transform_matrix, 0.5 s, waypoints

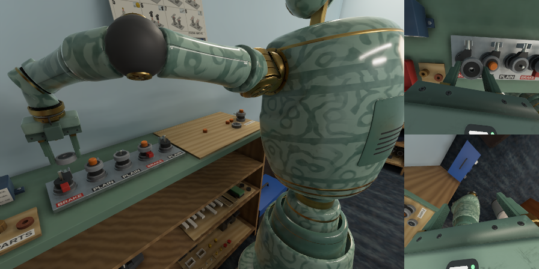R 409 -377 178, 0 0 -100, -38 -93 0, 110. L 289 728 112, 16 2 -99, 8 -100 0, 49. Base. Camera -303 611 371, 81 -43 -40, -47 -88 -2
right matrix: 0.927 -0.376 -0.004 0.409 -0.376 -0.927 0.002 -0.377 -0.005 -0.001 -1.000 0.178; gripper: 0.110
left matrix: 0.985 0.076 0.157 0.289 0.075 -0.997 0.015 0.728 0.158 -0.003 -0.987 0.112; gripper: 0.049
base: 0.000 0.000 0.000

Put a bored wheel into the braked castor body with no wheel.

right matrix: 0.927 -0.376 -0.004 0.410 -0.376 -0.927 0.002 -0.377 -0.005 0.000 -1.000 0.177
left matrix: 0.984 0.077 0.163 0.280 0.073 -0.997 0.029 0.752 0.165 -0.016 -0.986 0.100; gripper: 0.039
